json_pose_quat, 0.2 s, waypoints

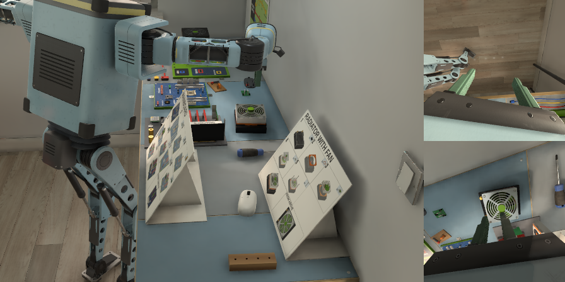R 510 -406 186, 0 0 -100, -79 -62 0, 26. L 241 419 263, 0 1 -100, 91 41 1, 82. Base. Camera -1086 -1296 1021, 70 49 -53, 58 -81 2
{"right": {"position": [0.510, -0.406, 0.186], "rotation": [0.000, -0.899, 0.438, 0.001], "gripper": 0.026}, "left": {"position": [0.241, 0.419, 0.263], "rotation": [0.002, -0.545, -0.839, -0.007], "gripper": 0.082}, "base": [0.000, 0.000, 0.000]}

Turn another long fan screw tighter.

{"done": true}
